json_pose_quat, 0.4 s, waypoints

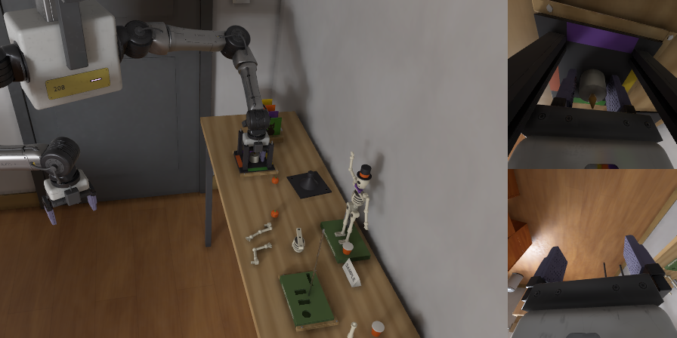R 578 -203 268, 0 0 -100, 0 100 0, 94. L 377 538 31, 0 0 -100, 37 93 0, 48. Base. Camera 1575 -401 1166, -62 49 -62, 57 82 7
{"right": {"position": [0.578, -0.203, 0.268], "rotation": [0.000, 0.000, -1.000, 0.000], "gripper": 0.094}, "left": {"position": [0.377, 0.538, 0.031], "rotation": [0.000, -0.188, -0.982, 0.000], "gripper": 0.048}, "base": [0.000, 0.000, 0.000]}

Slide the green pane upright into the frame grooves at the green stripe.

{"left": {"position": [0.377, 0.538, 0.047]}}
